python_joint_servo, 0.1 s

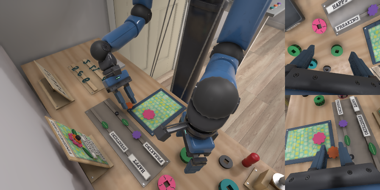R joints -15 0 92 43 -77 107, 442 39 59, 7 71 -70, 99 -11 0, 33. L joints 13 11 103 0 -113 123, 481 310 119, 1 0 -100, -69 -73 0, 94. Torso joints 715. Camera 709 342 556, -50 -44 -74, -68 73 3
right.servo_j([-0.269, 0.008, 1.609, 0.755, -1.343, 1.875])
right.gripper.move(0.033)
left.servo_j([0.232, 0.188, 1.790, 0.001, -1.972, 2.155])
left.gripper.move(0.094)
torso.move(0.715)

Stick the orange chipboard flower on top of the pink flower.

right.servo_j([-0.393, -0.017, 1.635, 0.729, -1.257, 1.968])
right.gripper.move(0.028)
